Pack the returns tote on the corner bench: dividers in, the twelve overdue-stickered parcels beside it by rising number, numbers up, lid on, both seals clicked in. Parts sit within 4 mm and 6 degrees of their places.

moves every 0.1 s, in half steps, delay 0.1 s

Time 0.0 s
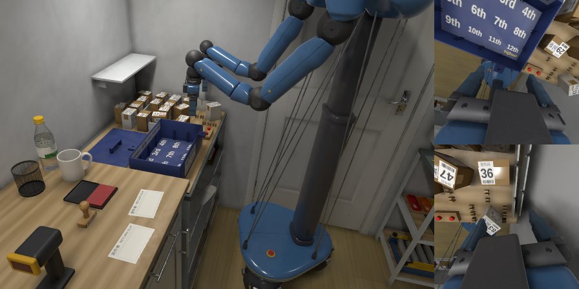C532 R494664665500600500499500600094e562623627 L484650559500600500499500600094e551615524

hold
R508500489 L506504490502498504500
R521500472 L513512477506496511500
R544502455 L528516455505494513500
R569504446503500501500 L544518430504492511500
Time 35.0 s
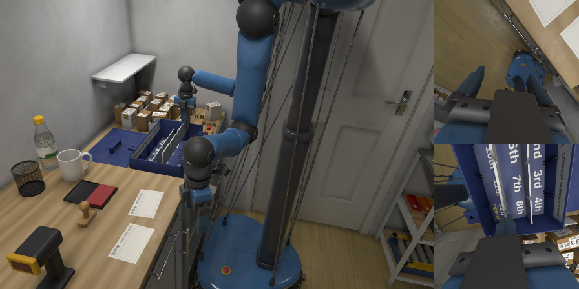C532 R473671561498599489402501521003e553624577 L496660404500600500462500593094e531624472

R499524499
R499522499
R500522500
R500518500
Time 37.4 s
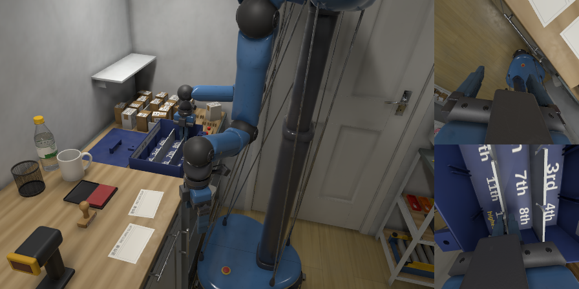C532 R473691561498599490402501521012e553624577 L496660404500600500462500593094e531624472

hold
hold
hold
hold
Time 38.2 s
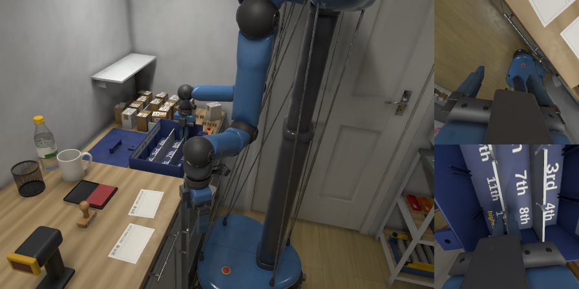C532 R473689561498599489402500521012e553624577 L496660404500600500462500593094e531624472

R488448511503516500500
R469448525503538503500
R451452541503560503495
R437460553503574503500
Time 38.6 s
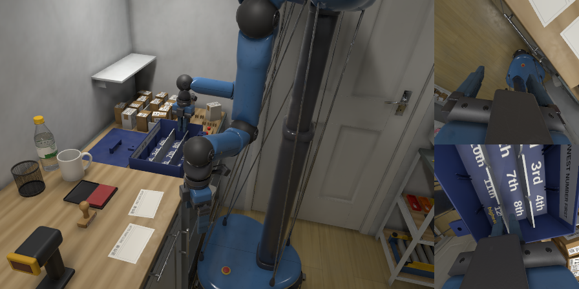C532 R470678563496600491407499536015e552624577 L496660404500600500462500593094e531624472

R432472555501582504500
R432482555500590506500
R433488557497598508500
R432494555494596511500
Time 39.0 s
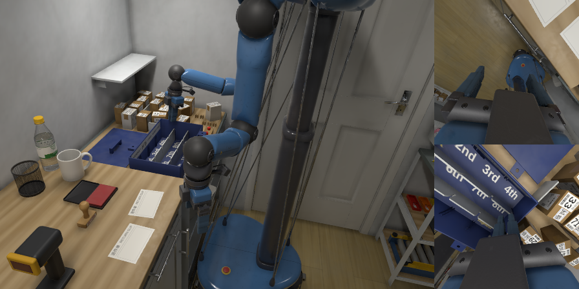C532 R454671577488599497453497588010e539622577 L496660404500600500462500593094e531624472

R433498554494588511500
R443506548497570508500
R455518540498550507500
R470526527500530506500
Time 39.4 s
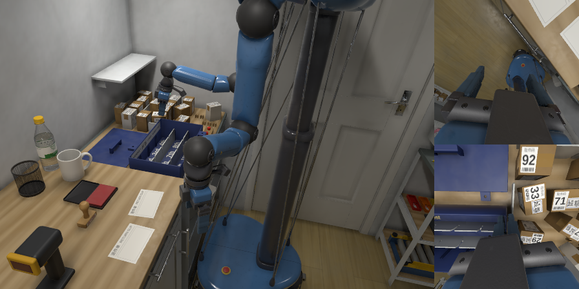C532 R441671587482598502506499600010e531621579 L496660404500600500462500593094e531624472

R483530517500514503500
R494528511500506503500
R500524506
R501514501500500500500
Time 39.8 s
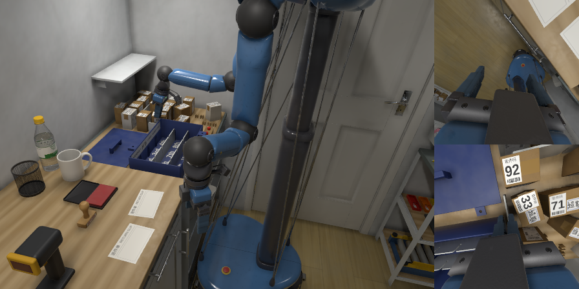C532 R437677591480598505522500598010e528620580 L496660404500600500462500593094e531624472

R500504500
hold
hold
hold
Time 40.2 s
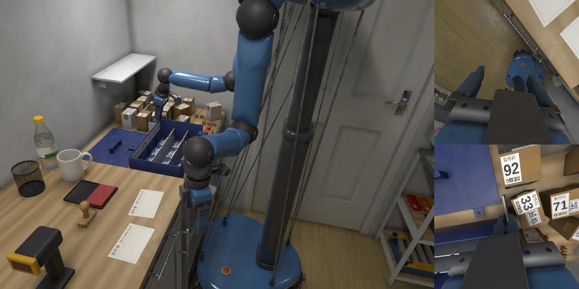C532 R437679592480598505522500598010e528620580 L496660404500600500462500593094e531624472

R500516500
R499530499
R494536500
R493536501
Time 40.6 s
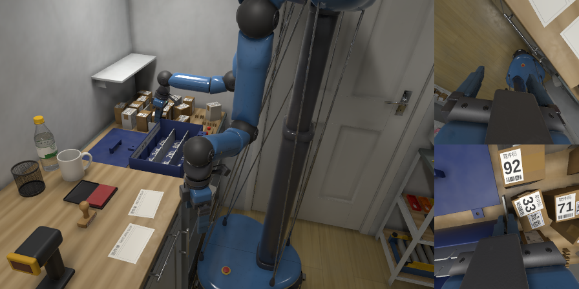C532 R436683591480598505522500598010e528620580 L496660404500600500462500593094e531624472

R493532501
R496524501
R497518500
R499514501500500500490
